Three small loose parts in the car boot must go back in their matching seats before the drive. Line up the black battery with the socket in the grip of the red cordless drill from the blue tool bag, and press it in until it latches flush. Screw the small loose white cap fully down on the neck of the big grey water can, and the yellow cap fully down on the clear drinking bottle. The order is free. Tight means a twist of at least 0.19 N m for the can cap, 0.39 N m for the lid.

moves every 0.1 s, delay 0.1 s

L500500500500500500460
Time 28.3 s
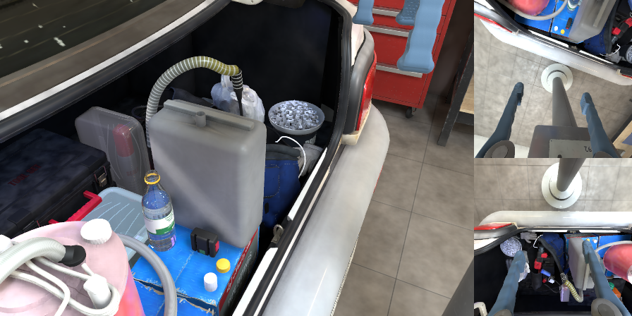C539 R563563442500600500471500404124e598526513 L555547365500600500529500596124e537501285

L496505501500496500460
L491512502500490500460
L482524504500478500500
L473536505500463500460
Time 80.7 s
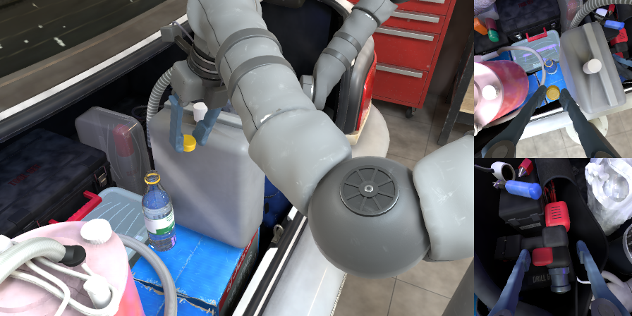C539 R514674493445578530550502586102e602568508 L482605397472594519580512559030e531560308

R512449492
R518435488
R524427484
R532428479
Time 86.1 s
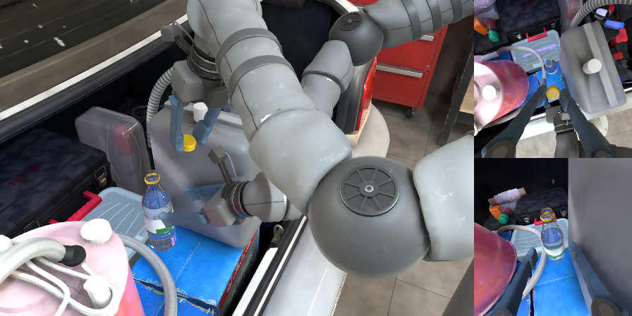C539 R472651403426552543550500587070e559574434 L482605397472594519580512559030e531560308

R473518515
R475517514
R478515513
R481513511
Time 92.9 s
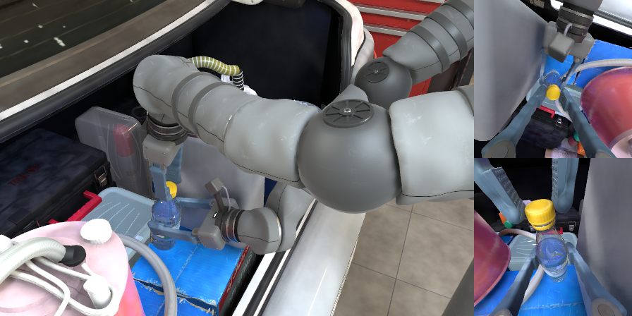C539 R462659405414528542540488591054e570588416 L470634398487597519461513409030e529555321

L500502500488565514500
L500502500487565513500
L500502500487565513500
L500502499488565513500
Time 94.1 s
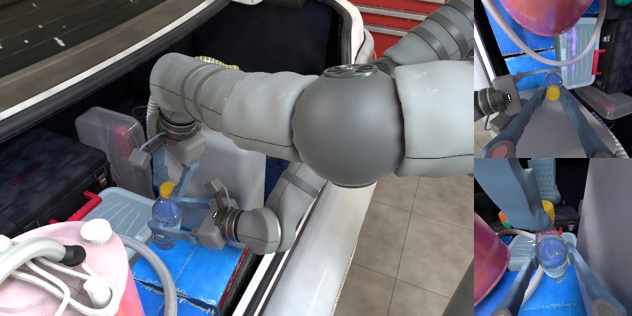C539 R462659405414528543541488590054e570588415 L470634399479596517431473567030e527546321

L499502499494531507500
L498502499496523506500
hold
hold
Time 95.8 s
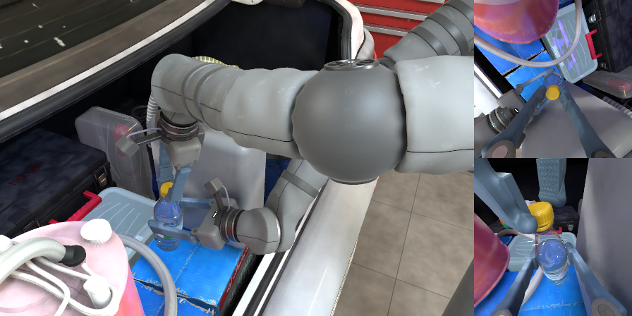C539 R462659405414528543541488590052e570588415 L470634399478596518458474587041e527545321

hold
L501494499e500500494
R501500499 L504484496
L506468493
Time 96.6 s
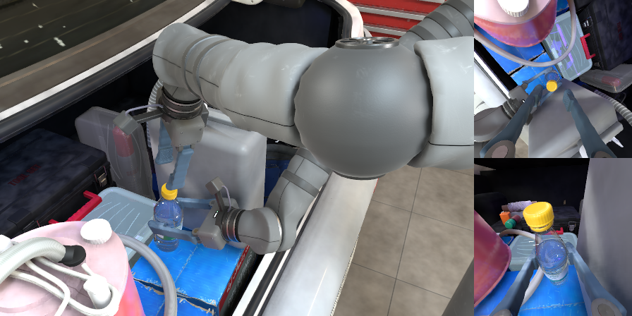C539 R462659405414528542541489591052e570588417 L473619395477596518459474587046e526537314

R495500506494503496500 L509452490
R494501507493504494500 L506469493
R493501508492505493500 L504484496
R493501508492505493500 L502493498
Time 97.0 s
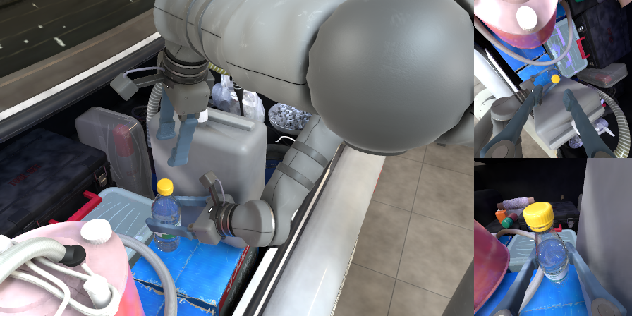C539 R461659407416535543543492590052e568586418 L475605392478596518459474587046e527527307

R493502508491505493500
R493502508492504493500
R493502508492504493500
R494502506493504494500
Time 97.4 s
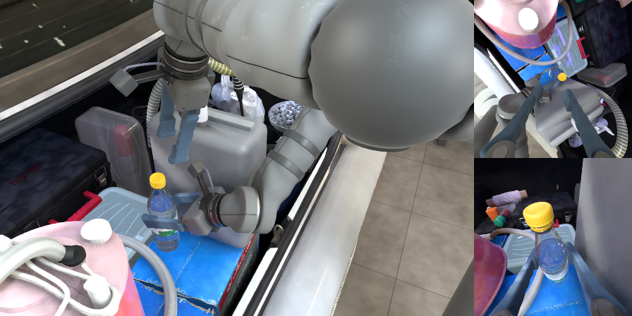C539 R459660409422545543547497588052e566583420 L476604392478596518459474587046e527526306

R496501504495503496500
R497501502496502497518
R499501501
hold
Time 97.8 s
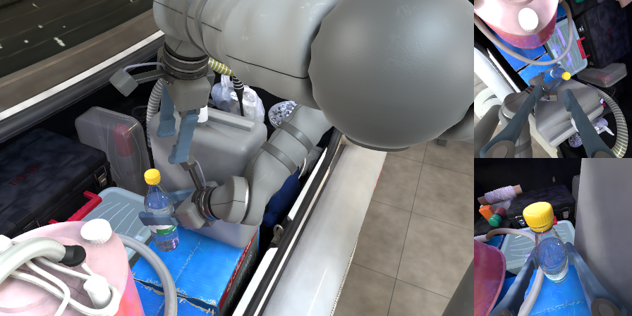C539 R457661411426551543550500587052e565581420 L476604392478596518459474587046e527526306

hold
hold
hold
R504498498
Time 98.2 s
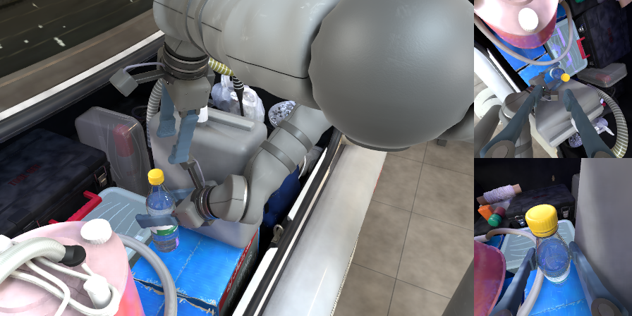C539 R457661411426552543550500587070e565581420 L476604392478596518459474587046e527526306

R511492494
R521484488
R532475482
R540469478e493492539
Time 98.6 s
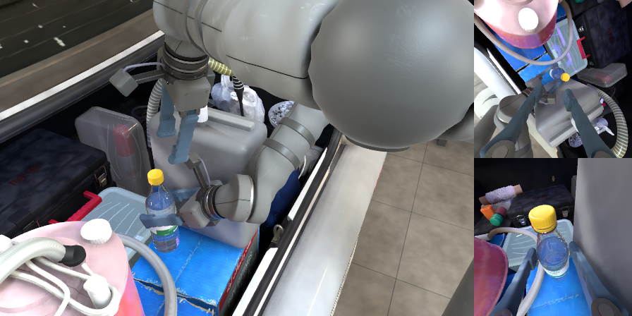C539 R461658409426552543550500587070e563580425 L476604392478596518459474587046e527526306

R543467476
R539469479
R531476483
R521484489
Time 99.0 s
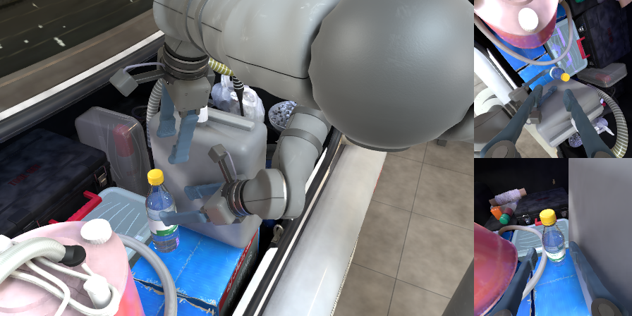C539 R473648401426552542550501587070e562578437 L476604392478596518459474587046e527526306

R512492494
R505496498
hold
hold
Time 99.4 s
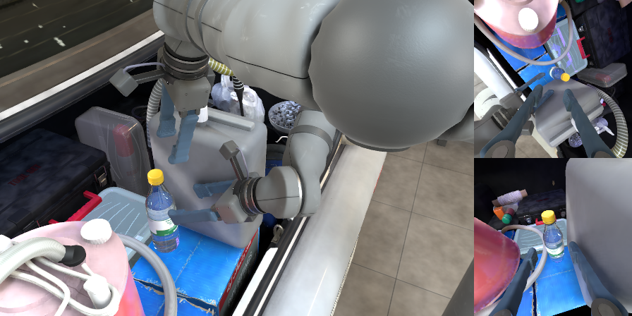C539 R477645399426552543550500587070e562579439 L476604392478596518459474587046e527526306

hold
hold
hold
hold
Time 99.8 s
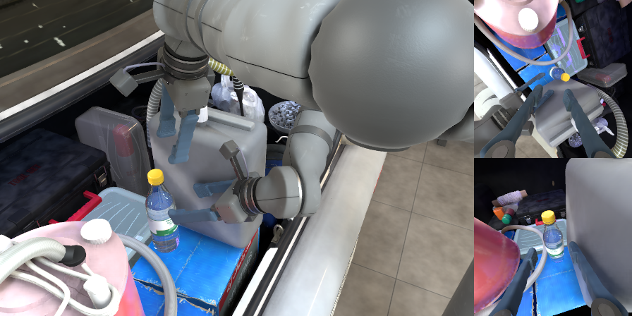C539 R477645399426552543550500587070e562579439 L476604391478596518459474587046e527526306

hold
hold
hold
hold
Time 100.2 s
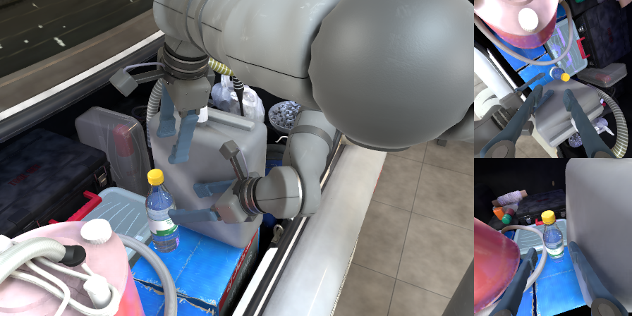C539 R477645399426552543550500587070e562579439 L476604392478596518459474587046e527526306

done
